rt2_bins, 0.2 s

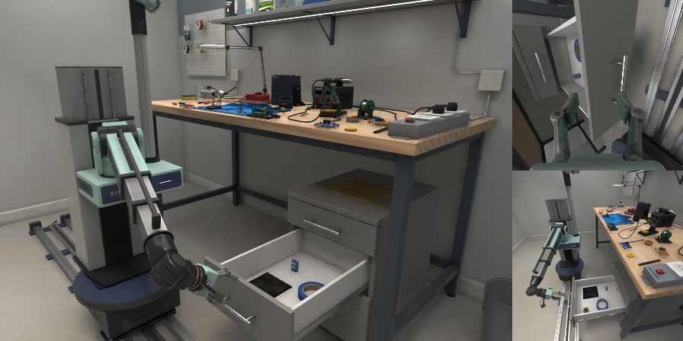R 681 34 171, -1 80 -60, 0 -60 -80, 64. Camera 1416 -524 796, -71 65 -27, 67 74 0

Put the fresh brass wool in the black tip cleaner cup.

0 139 154 135 98 127 128 82
